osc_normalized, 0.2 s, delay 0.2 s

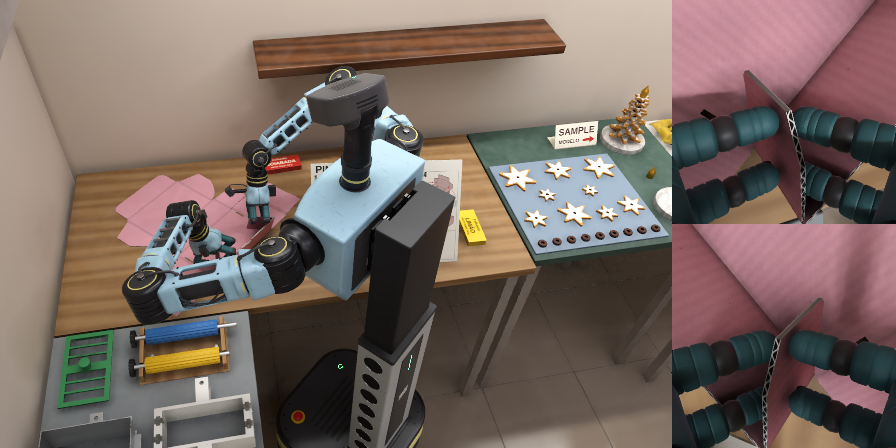R 406 -39 50, -18 27 -95, 74 -60 -31, 4, tips 18 -10 109, 19 10 109, -19 10 109, -19 -11 110. L 399 123 51, -15 -28 -95, -69 -65 31, 5, tips 19 10 109, 19 -10 109, -19 -10 110, -19 11 110. Base. Camera -461 807 1351, 39 -56 -73, -80 -60 3

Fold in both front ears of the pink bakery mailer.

[0.026, -0.040, 0.010, 0.032, -0.014, -0.290, 0.48, 0.000, -0.063, 0.000, 0.000, 0.081, -0.002, 0.000, 0.061, 0.004, 0.000, -0.081, 0.005, 0.023, 0.038, 0.005, -0.024, -0.010, 0.290, 0.46, 0.000, 0.062, 0.000, 0.000, -0.082, 0.001, 0.000, -0.063, 0.000, 0.000, 0.082, 0.003, 0.000, 0.000, 0.000]
